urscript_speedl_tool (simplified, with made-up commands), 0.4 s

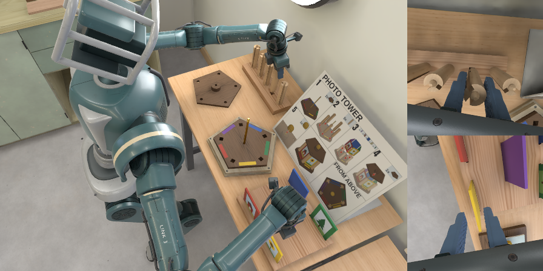R 190 882 277, 3 100 3, 92 -4 39, 26. L 284 903 898, 23 97 6, 23 1 -97, 26. Base. Camera 1052, -1 83 56, 100 1 0

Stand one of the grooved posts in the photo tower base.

right: speedl(in_tool([0.000, 0.000, 0.000, 0.00, 0.00, 0.00]), a=5)
right: rq_move(194)
left: speedl(in_tool([-0.118, 0.110, -0.117, -0.08, -0.01, 0.37]), a=5)
left: rq_move(253)
set_base([0.000, 0.000, 0.000])
